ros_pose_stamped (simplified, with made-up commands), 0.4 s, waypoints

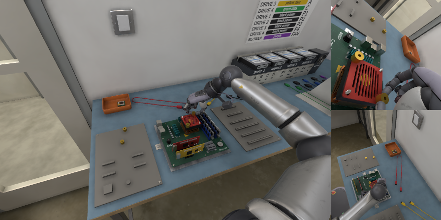R 445 -362 59, 0 0 -100, 68 73 0, 5, tips 15 26 90, 16 50 93, 5 38 52, -8 36 47. Base. Head -30 42. Camera 123 -45 475, 64 -37 -67, -50 -87 0
pose: {position: {x: 0.4445, y: -0.3621, z: 0.0587}, orientation: {x: -0.365, y: -0.931, z: 0.000, w: 0.001}}
gripper: {position: 0.0046}
thumb: {thumb_x: 0.0148, thumb_y: 0.0265, thumb_z: 0.0902}
index: {index_x: 0.0160, index_y: 0.0499, index_z: 0.0926}
middle: {middle_x: 0.0052, middle_y: 0.0375, middle_z: 0.0523}
ring: {ring_x: -0.0083, ring_y: 0.0364, ring_z: 0.0466}
base: {forward: 0.0000, left: 0.0000, turn_left: 0.000}
head: {pan: -0.525, tilt: 0.732}

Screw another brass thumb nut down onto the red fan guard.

pose: {position: {x: 0.4438, y: -0.3611, z: 0.0586}, orientation: {x: -0.055, y: -0.999, z: 0.001, w: 0.001}}
gripper: {position: 0.0119}
thumb: {thumb_x: 0.0148, thumb_y: 0.0228, thumb_z: 0.0901}
index: {index_x: 0.0160, index_y: 0.0549, index_z: 0.0916}
middle: {middle_x: 0.0052, middle_y: 0.0376, middle_z: 0.0522}
ring: {ring_x: -0.0082, ring_y: 0.0364, ring_z: 0.0465}
base: {forward: 0.0000, left: -0.0001, turn_left: 0.000}
head: {pan: -0.527, tilt: 0.732}
